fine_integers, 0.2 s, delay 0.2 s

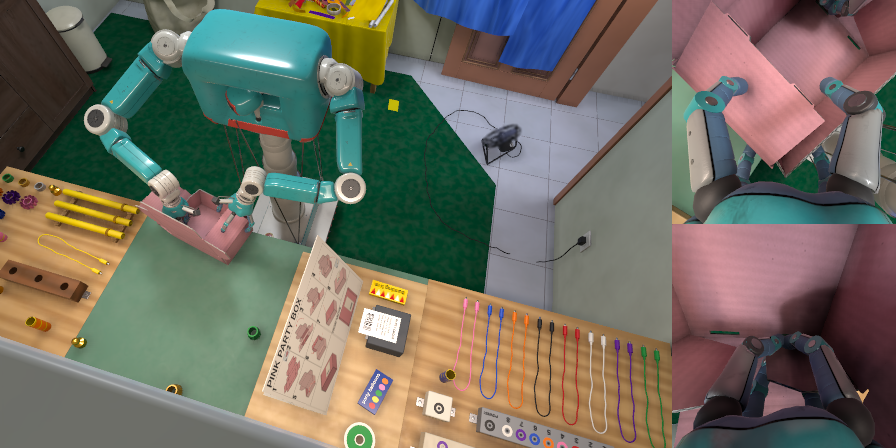R 439 -198 26, 11 -2 -99, 61 -78 8, 4, tips 0 -7 124, 6 0 121, 0 10 122, -7 0 123. L 407 -6 83, 26 -42 -87, -26 -90 36, 100, tips 0 56 123, 56 0 122, 0 -58 123, -56 0 123. Base. Camera 933 481 1253, -45 -11 -88, -25 97 1
43867,-19828,2583,29108,10081,1407,356,0,-674,12354,557,0,12141,0,1022,12238,-729,0,12250,40741,-571,8294,26817,-2848,4412,10035,0,5602,12326,5601,0,12248,0,-5773,12297,-5627,0,12281,0,0,0

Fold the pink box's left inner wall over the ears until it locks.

43698,-19763,2082,29192,10185,1280,0,0,1778,10487,-2442,-100,9541,0,-2070,9841,2473,-100,9348,41136,-1255,7069,29190,-1351,2210,8807,0,5619,12324,5401,0,12348,0,-5473,12297,-5425,0,12308,-20,0,0
